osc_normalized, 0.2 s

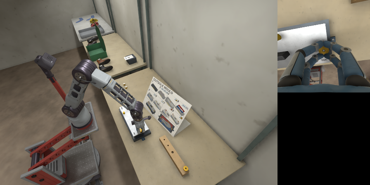R 689 -315 79, -2 0 -100, -13 -99 0, 0, tips 19 -7 145, 18 6 145, -18 6 145, -18 -6 145. Base. Camera 539 -878 1035, 22 68 -69, 91 -41 -11

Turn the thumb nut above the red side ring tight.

[0.001, -0.001, -0.003, -0.002, -0.011, -0.695, 1.00, -0.005, -0.007, 0.001, 0.000, 0.014, 0.009, 0.000, 0.016, 0.003, 0.000, -0.021, 0.003, 0.000, 0.000, 0.000]
